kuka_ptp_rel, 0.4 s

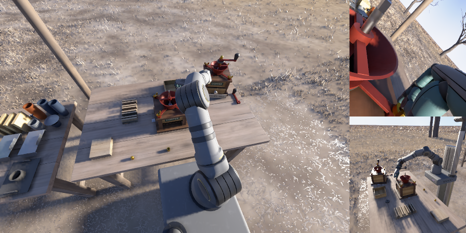R joints -15 51 -42 84 95 65 -109, 613 6 944, 17 18 -97, 68 69 25, 0, tips 18 37 68, 15 37 103, 5 37 62. Torso joints 563. Base. Head -11 54. Camera 11 145 1525, 57 -12 -81, -20 -98 0

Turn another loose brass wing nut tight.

PTP_REL {A1 3.15, A2 0.70, A3 0.06, A4 -1.16, A5 -0.70, A6 2.14, A7 -0.93}
SET_index({index_x -1.4, index_y 3.2, index_z 1.4})
